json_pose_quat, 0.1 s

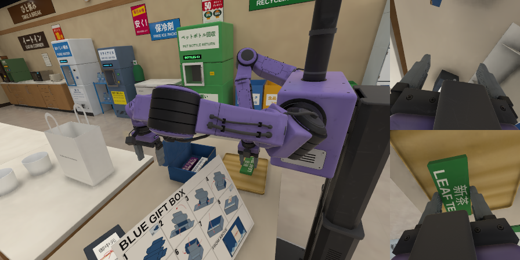R 258 -71 75, 1 -16 -99, 100 6 0, 57. L 552 283 242, 0 0 -100, -100 -8 0, 94. Base. Camera 59 687 637, 50 -75 -43, -85 -52 -9
{"right": {"position": [0.258, -0.071, 0.075], "rotation": [0.059, 0.685, 0.724, -0.056], "gripper": 0.057}, "left": {"position": [0.552, 0.283, 0.242], "rotation": [0.001, 0.736, -0.677, -0.002], "gripper": 0.094}, "base": [0.000, 0.000, 0.000]}

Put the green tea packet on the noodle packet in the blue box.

{"right": {"position": [0.317, -0.053, 0.120], "rotation": [0.059, 0.682, 0.727, -0.056], "gripper": 0.055}}
